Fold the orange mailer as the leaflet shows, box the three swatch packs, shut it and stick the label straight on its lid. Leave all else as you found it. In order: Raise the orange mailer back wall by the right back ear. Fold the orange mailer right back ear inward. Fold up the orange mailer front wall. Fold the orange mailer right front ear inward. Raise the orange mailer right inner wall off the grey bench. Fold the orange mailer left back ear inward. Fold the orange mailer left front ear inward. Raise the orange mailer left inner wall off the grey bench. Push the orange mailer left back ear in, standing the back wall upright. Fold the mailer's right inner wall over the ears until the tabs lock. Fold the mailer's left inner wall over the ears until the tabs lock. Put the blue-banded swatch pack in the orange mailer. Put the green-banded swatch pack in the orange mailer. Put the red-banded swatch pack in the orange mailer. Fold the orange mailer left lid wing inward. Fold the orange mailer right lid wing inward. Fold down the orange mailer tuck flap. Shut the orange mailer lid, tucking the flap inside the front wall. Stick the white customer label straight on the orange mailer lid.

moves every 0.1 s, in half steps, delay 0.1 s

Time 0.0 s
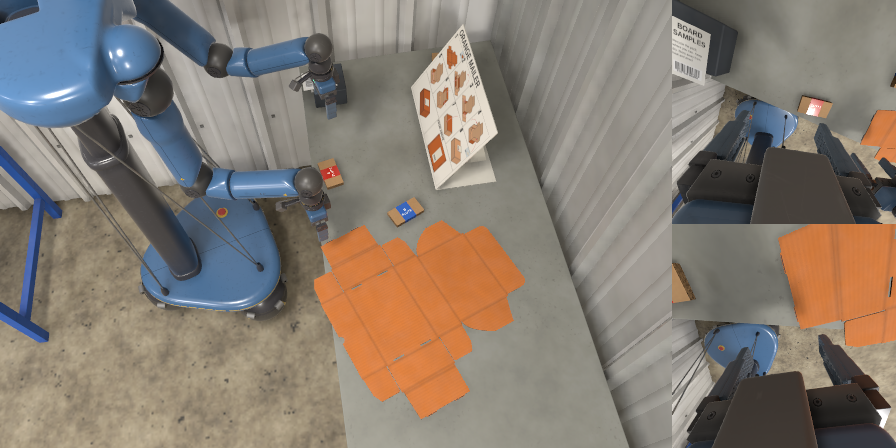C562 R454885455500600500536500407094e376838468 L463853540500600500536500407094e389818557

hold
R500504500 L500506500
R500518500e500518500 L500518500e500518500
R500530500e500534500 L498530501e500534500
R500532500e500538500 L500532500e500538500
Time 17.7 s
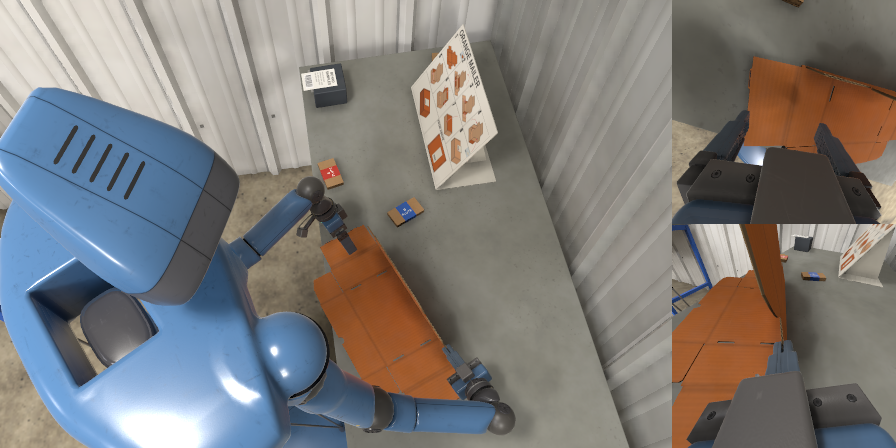C562 R539890361460537584583476550002e488839313 L474892444534592480543466416094e394845403

R489506494513492464500
R487506495511492465500
R487506495511494465500
R489508494513494464500
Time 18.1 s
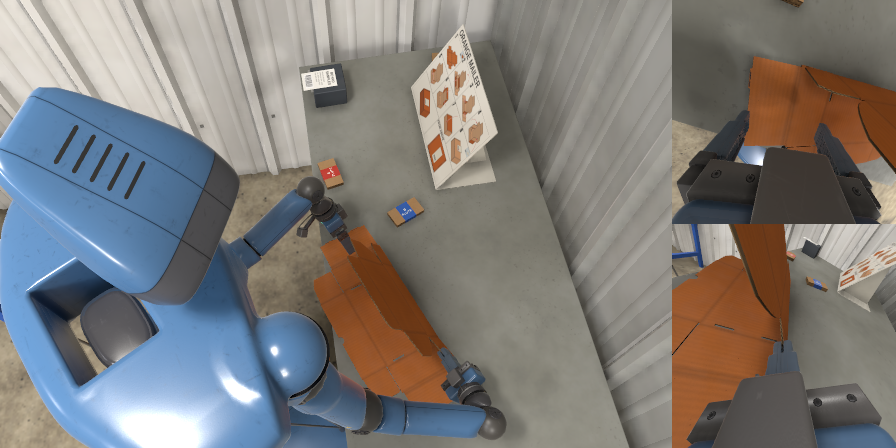C562 R537891359465538585570450551002e482841313 L474892444534592480543466416094e394845403

R489510494513494464500
R489508494510496469500
R491506495507498477500
R495504498504498485500
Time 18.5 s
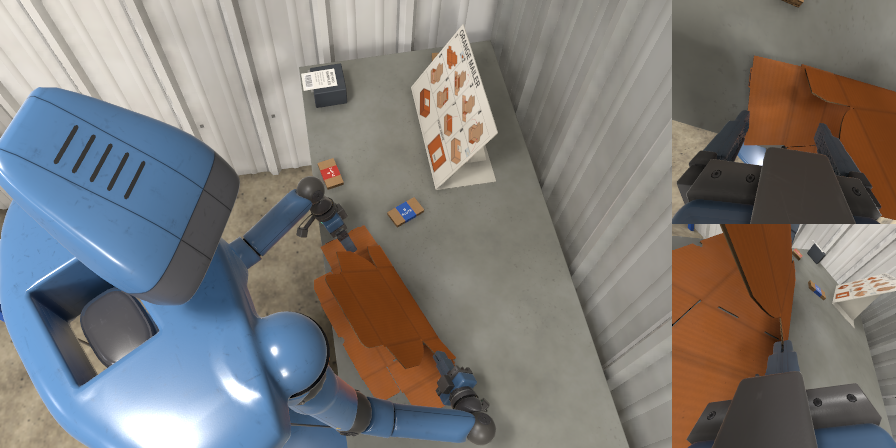C562 R534893358472539588550428548002e476842313 L474892444534592480543466416094e394845403

hold
hold
hold
hold
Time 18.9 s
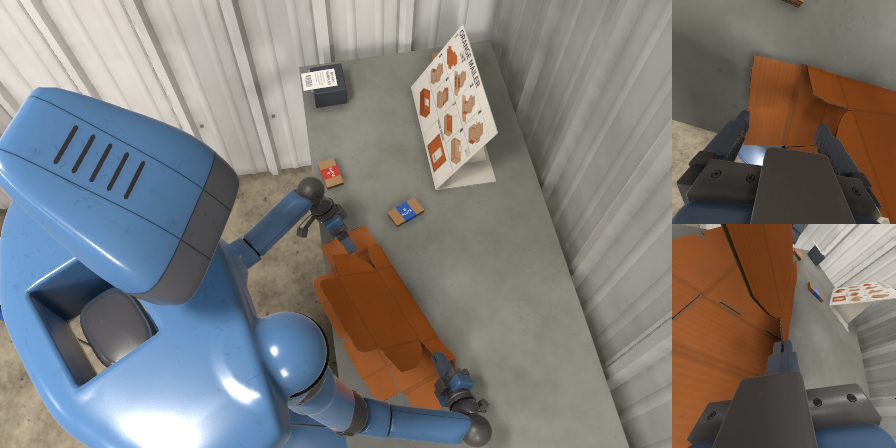C562 R533893358473538589546424546002e474843313 L474892444534592480543466416094e394845403

hold
hold
hold
R503498501497502508507
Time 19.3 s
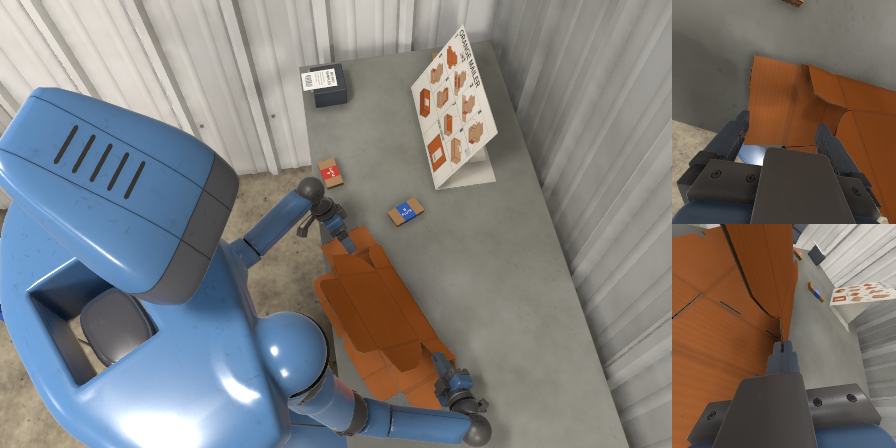C562 R533894358473538588546424547002e474843313 L474892444534592480543466416094e394845403

R506496504493504518500
R509494505490504526500
R511492506490506531500
R513492505490508533500
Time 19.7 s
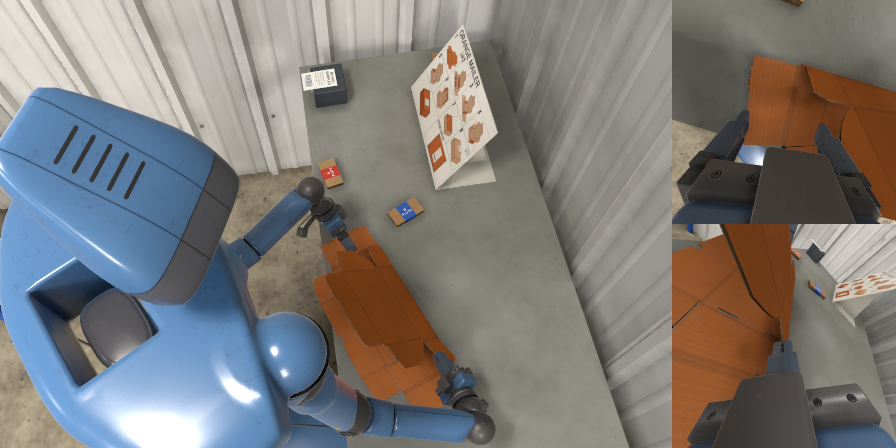C562 R534893358470539587556433549002e477842313 L474892444534592480543466416094e394845403

R513492505490508531500
R511494506488508532500
R511494506488508532500
R511494506487510530500
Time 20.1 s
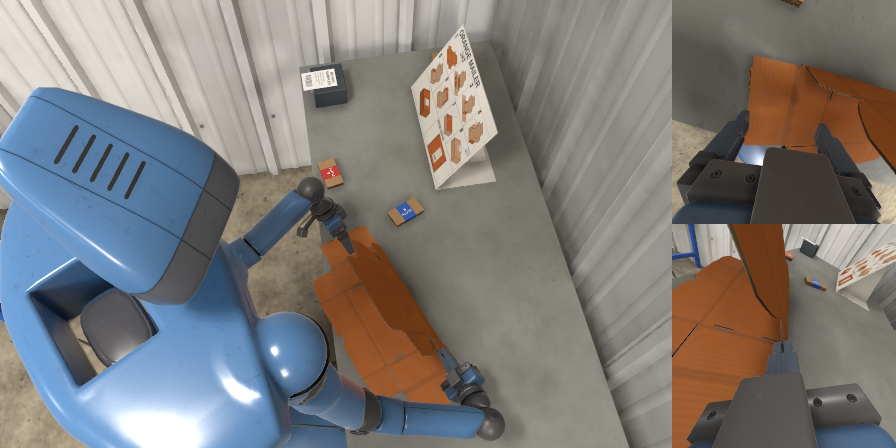C562 R537891360465538586573454550002e482841313 L474892444534592480543466416094e394845403

R511496506487510530500
R511498504487512530500
R511498504488514527500
R511498506488514527500
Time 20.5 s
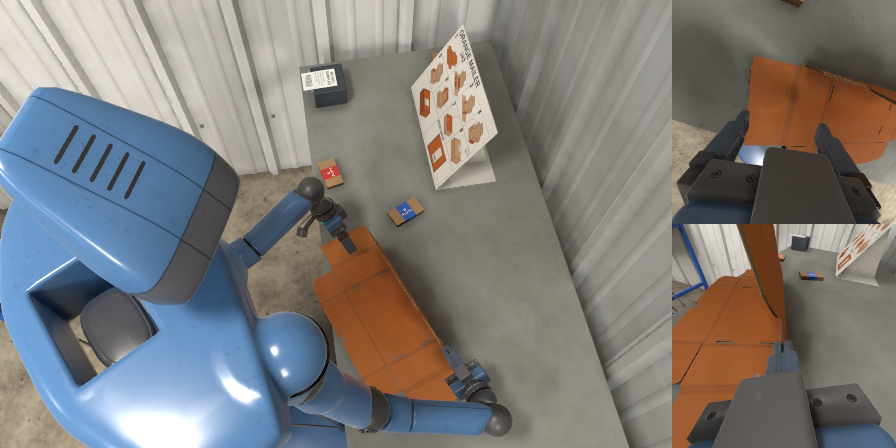C562 R539891361463537585585478547002e487839313 L474892444534592480543466416094e394845403

R511498506486514528507
R509498505483514527500
R509498505483514527500 L501500497
R509500505483516525500 L510500483505500502500
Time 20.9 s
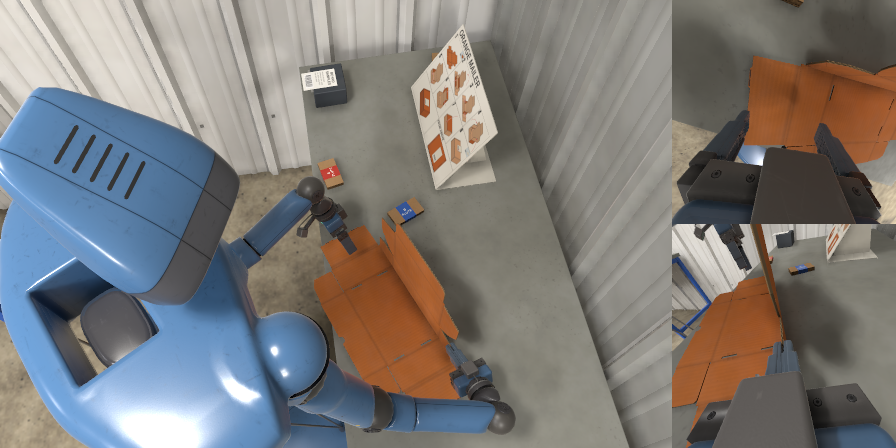C562 R541890362464538585592502539002e488839314 L474892444534592480543466416094e394845403

R509500505483516525500 L524502465510500507500
R509500505483516525500 L539504446516500512500
R509500505482516523500 L552504429522500514500
R506500504487512519500 L557504420524502516500
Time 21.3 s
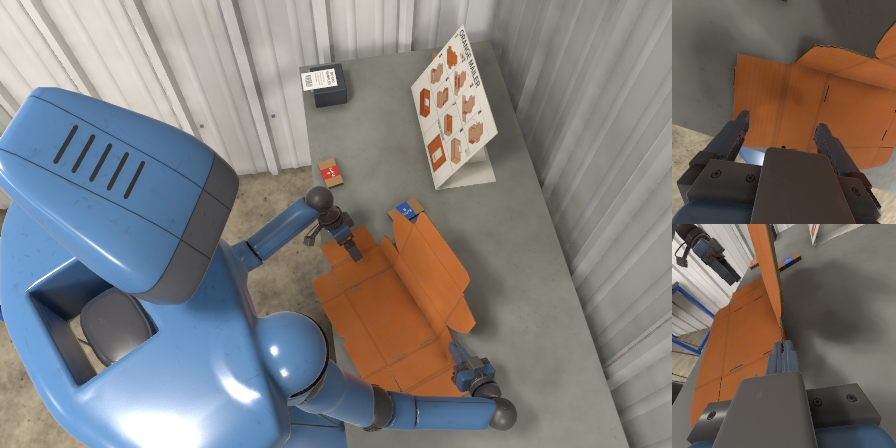C562 R543890363466542584593525525002e488839314 L479892436529595487545475414094e394845403

R503500503491508515534 L558506418522502516500
R503498503495506509500 L558512418520500515500
L555520421518500512500
L549532428510502507500
